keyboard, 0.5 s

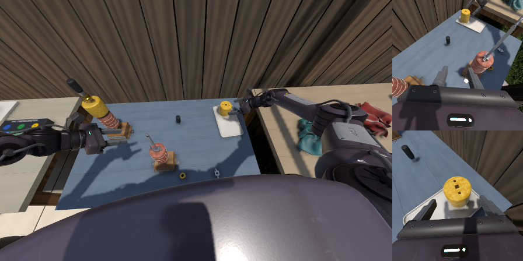R 240 653 565, -66 67 34, 45 0 89, 106. L -310 475 254, 58 68 45, 61 0 -79, 47. Base. Camera 741, 0 86 51, 100 0 0

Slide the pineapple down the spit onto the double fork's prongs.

R> a39 f40 w22 q1 x6 L> a1
